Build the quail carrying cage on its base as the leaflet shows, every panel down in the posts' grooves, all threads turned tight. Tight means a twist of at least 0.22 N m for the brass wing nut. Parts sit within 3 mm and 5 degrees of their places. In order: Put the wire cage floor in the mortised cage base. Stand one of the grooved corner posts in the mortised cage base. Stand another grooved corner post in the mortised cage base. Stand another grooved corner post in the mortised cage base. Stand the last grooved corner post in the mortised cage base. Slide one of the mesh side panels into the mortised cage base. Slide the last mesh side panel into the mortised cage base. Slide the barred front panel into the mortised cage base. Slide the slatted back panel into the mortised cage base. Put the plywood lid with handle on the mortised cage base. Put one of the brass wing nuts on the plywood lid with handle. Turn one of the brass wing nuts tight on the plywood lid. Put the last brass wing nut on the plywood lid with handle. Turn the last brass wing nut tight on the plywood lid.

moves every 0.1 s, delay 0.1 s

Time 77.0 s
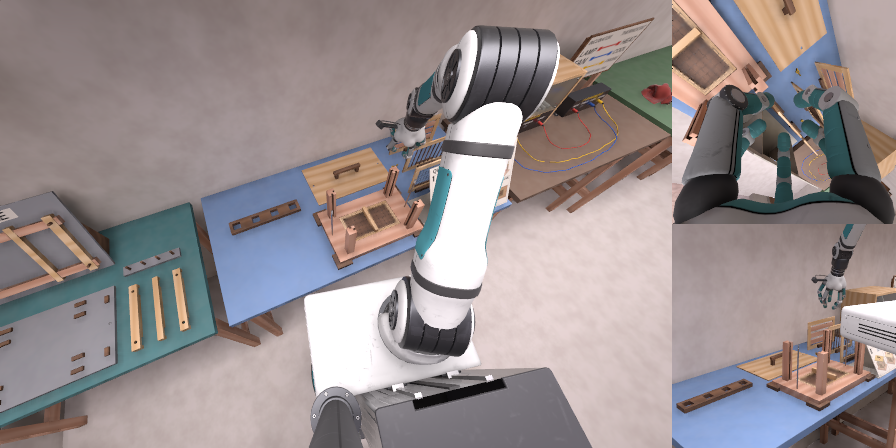C561 R560671426504593538589480541048t500468647i531490647m518526646r481526647l469490647e546549324

hold
hold
R501500499
hold
B502497500
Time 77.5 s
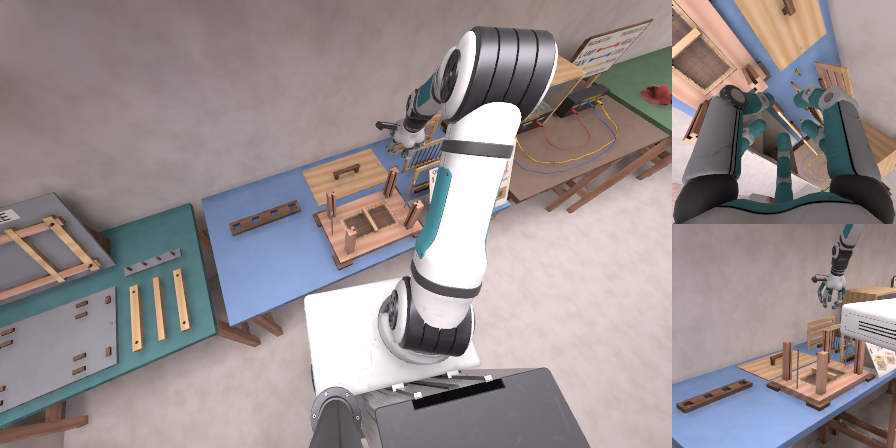C561 R560672426504593538589480541048t500468647i531490647m518526646r481526647l469490647e546550324

B504491500
B507482500
B510474500
B513467500
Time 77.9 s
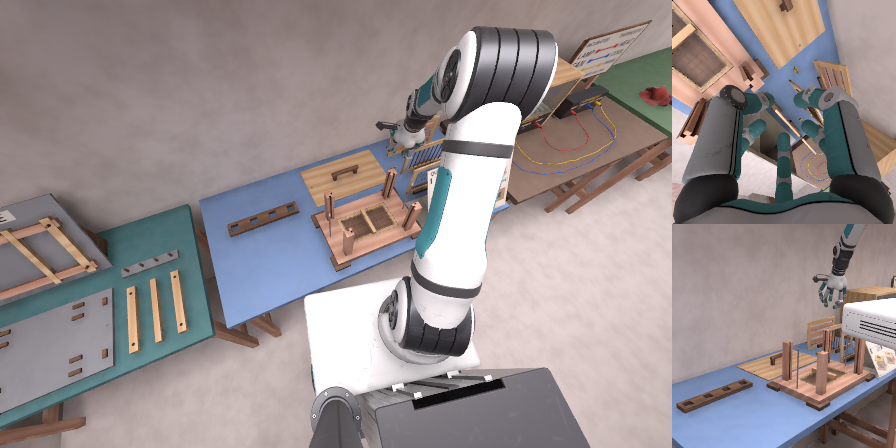C561 R560671426504593538589479541048t500468647i531490647m518526646r481526647l469490647e547550324

R501501500 B516460501
B519454501
B521449500
B522444500
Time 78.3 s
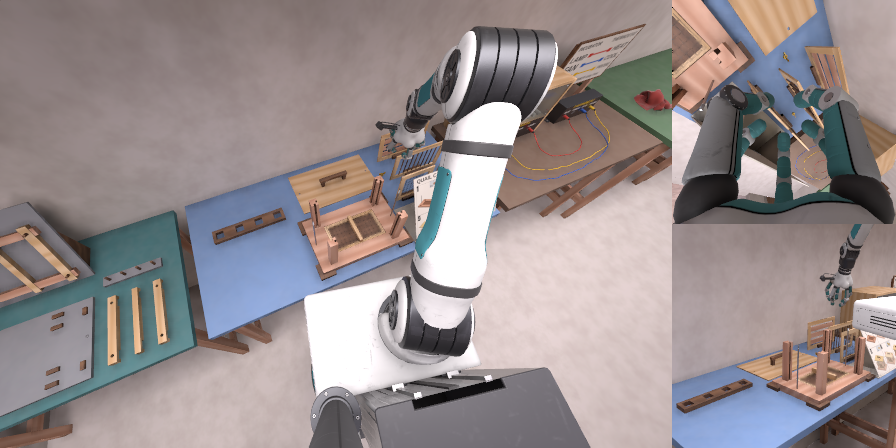C561 R560672426504593538589479541048t500468647i531490647m518526646r481526647l469490647e547550324

B523441501
B525439501
B525437500
B525437500
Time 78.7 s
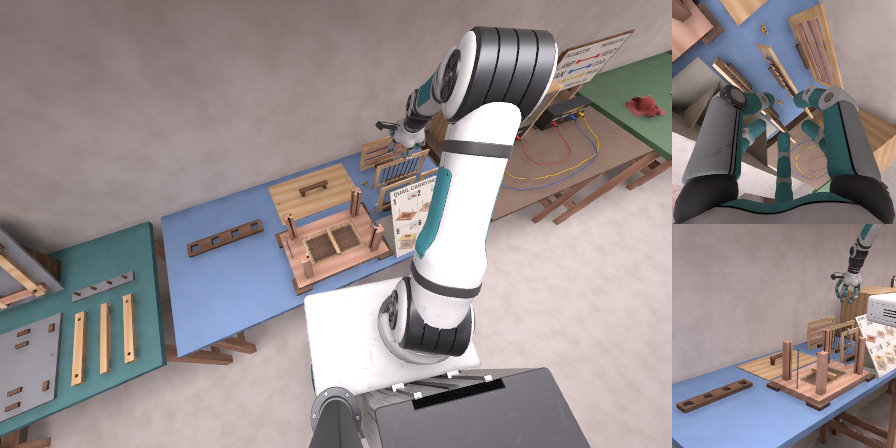C561 R560672426504593538589480541048t500468647i531490647m518526646r481526647l469490647e549550326

B525438501
B524440501
B523443500
B521448500
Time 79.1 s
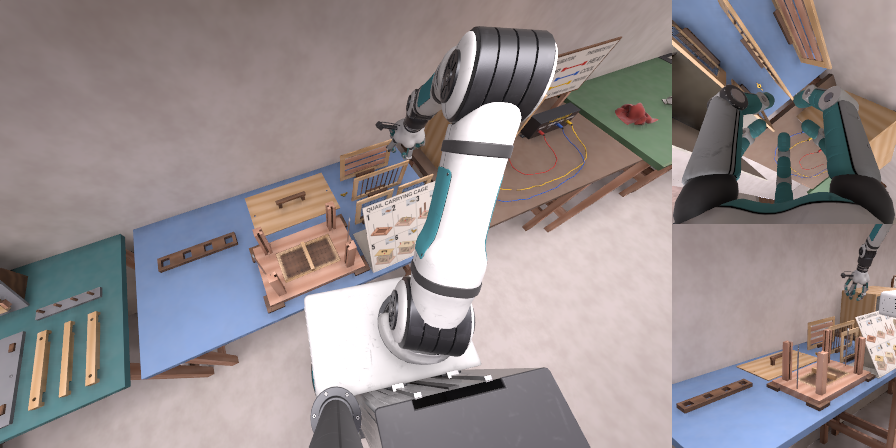C561 R560672426504593538589480541048t500468647i531490647m518526646r481526647l469490647e546550324

B519453500
B516459500
B514465501
B511472501
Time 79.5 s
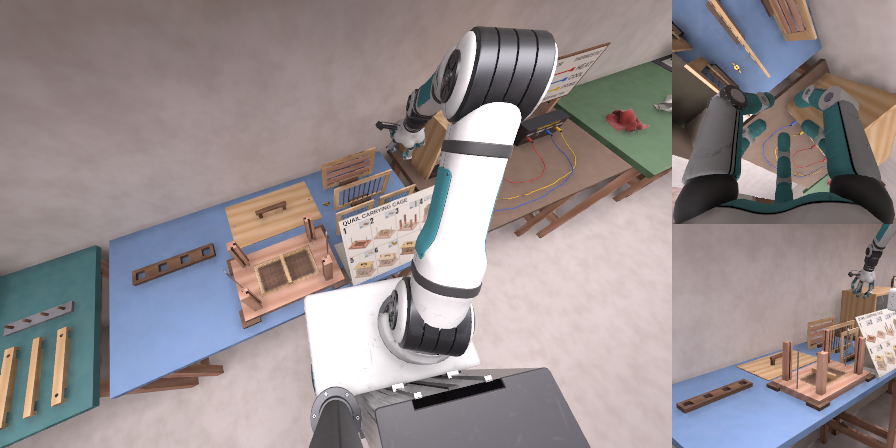C561 R560672426504593537589480541048t500468647i531490647m518526646r481526647l469490647e546550324

B508480500
B505489500
hold
hold
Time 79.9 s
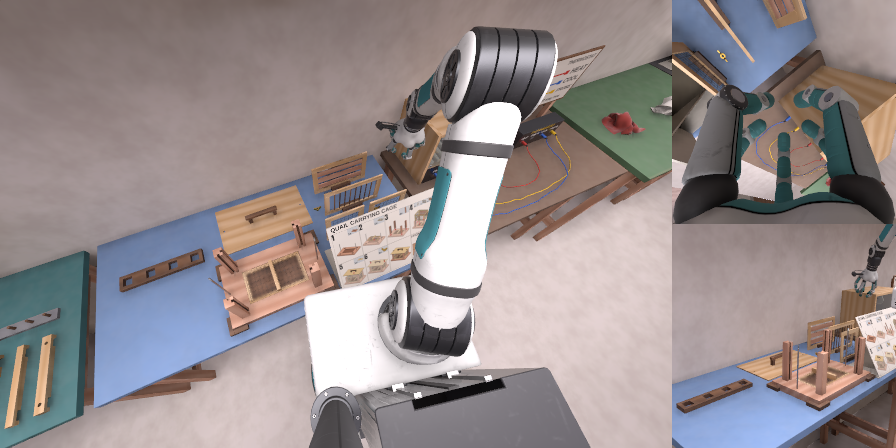C561 R560672426504593537589480541048t500468647i531490647m518526646r481526647l469490647e546550324

hold
hold
hold
R496501499500493500500t500502500i498501500m500498501r501499500l502501500
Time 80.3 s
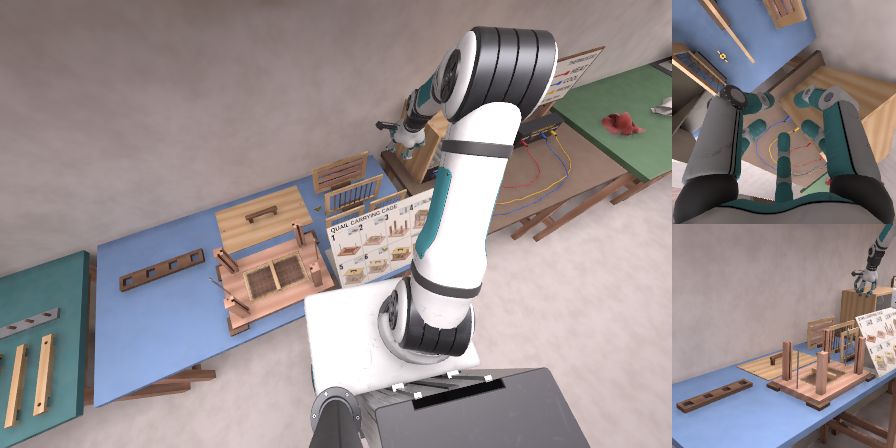C561 R560672426504593538589480541048t500468647i531490647m518526646r481526647l469490647e546550324

R492501499500485501500t500504499i495502499m498497499r503497499l505502498
R490502498499479501500t500501500i499501500m500499500r501499500l501500500
R488502497499475501500i499500500m500499500
R485502497499472501500
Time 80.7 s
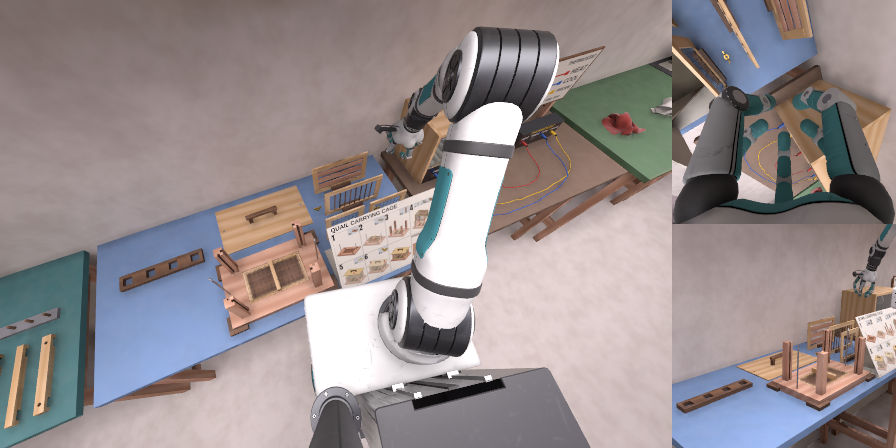C561 R556672426496593537579481558044t500471646i528491646m518524646r483524646l472491646e547550324

R484502497499470501500
R484503496499470501500
R484502496499469501500
R484502495499469500500
